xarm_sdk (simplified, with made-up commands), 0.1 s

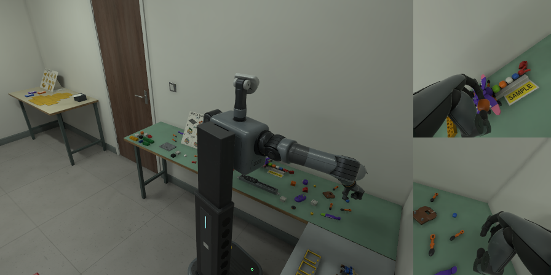R 498 -457 923, -1 0 -100, 91 -42 -1, 13, tips 17 26 107, 26 67 109, 6 44 75, -13 41 67. L 476 154 903, 0 -1 -100, -95 -31 0, 12, tips 18 -26 108, 26 -64 109, 6 -45 65, -13 -42 58. Base. Camera -815 -816 1889, 55 69 -46, 78 -63 0
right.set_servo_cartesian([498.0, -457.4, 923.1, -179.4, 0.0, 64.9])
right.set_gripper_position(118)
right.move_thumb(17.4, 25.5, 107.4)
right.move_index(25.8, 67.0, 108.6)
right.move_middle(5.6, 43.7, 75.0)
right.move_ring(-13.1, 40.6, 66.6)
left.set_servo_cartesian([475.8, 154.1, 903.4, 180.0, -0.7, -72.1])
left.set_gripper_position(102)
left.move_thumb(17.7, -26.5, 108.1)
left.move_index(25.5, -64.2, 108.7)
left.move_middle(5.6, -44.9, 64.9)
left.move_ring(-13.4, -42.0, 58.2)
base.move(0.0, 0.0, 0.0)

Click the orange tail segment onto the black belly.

right.set_servo_cartesian([497.9, -457.5, 922.9, -179.4, 0.0, 64.9])
right.set_gripper_position(117)
right.move_thumb(17.4, 25.1, 107.6)
right.move_index(25.7, 67.2, 108.6)
right.move_middle(5.6, 43.7, 74.8)
right.move_ring(-13.0, 40.6, 66.7)
left.set_servo_cartesian([475.5, 152.1, 903.5, 180.0, -0.7, -73.9])
left.set_gripper_position(0)
left.move_thumb(18.1, -30.0, 106.7)
left.move_index(24.5, -60.0, 106.8)
left.move_middle(5.6, -44.9, 64.5)
left.move_ring(-13.6, -41.9, 58.3)
